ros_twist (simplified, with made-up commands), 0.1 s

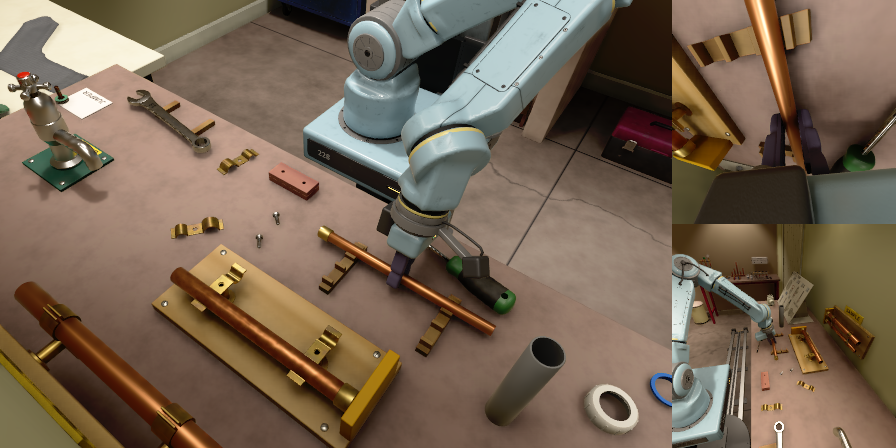R 436 261 23, 31 0 -95, -95 0 -31, 14. Camera 783 394 530, -55 -37 -75, -59 81 3

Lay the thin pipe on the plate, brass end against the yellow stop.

twist: {linear: {x: -0.002, y: -0.002, z: 0.126}, angular: {x: -0.01, y: -0.01, z: 0.08}}
gripper: {position: 0.007}
